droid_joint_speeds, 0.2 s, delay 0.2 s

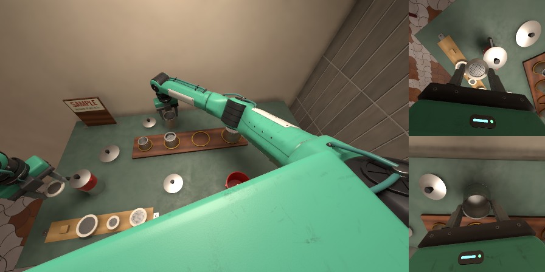R joints 61 5 -63 49 54 -87 38, 734 -57 75, 0 0 -100, -2 -100 0, 67. L joints 97 76 -114 123 -98 75 84, 448 387 193, 1 0 -100, 60 -80 1, 55. Torso joints 786. Base. Camera 124 -23 716, 53 -21 -82, -36 -93 0

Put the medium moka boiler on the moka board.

[0.03, 0.37, -0.02, 0.76, 0.20, -0.34, 0.31, 0.49, 0.00, 0.00, 0.00, 0.00, 0.00, 0.00, 0.00, 0.58, -0.002, 0.000, 0.000, 0.00]
